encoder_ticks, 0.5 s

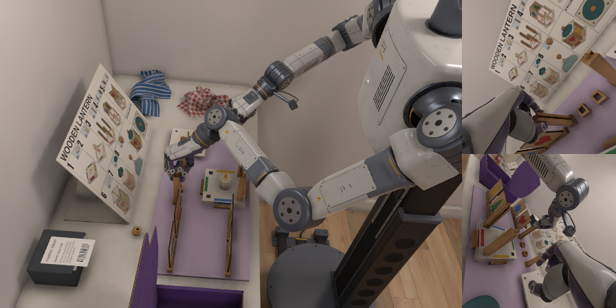R joints -6 55 -30 121 29 -26 -3, 439 -198 145, 40 6 -92, 60 73 31, 20, tips 15 23 124, 15 70 125, 6 44 74, -10 40 66, -22 39 59. L joints 37 -1 -57 75 -14 -87 46, 591 8 127, 5 37 -93, -100 1 -5, 3, tips 15 -33 124, 16 -58 125, 7 -44 68, -10 -40 61, -20 -38 55. Torso joints 855. Base. Camera 477 733 997, -3 -69 -72, -100 -4 8
1984,2679,1705,3423,2379,1755,2018,20,15,23,124,15,70,125,6,44,74,-10,40,66,-22,39,59,2466,2041,1402,2896,1888,1061,2570,3,15,-33,124,16,-58,125,7,-44,68,-10,-40,61,-20,-38,55,855,0,0,2048

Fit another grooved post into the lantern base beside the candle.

1984,2678,1705,3423,2378,1754,2018,20,15,23,124,16,70,125,6,44,73,-10,40,66,-21,39,59,2480,2063,1417,2996,1918,1009,2500,0,19,-62,111,22,-29,111,7,-43,68,-10,-40,61,-20,-38,55,855,0,0,2048
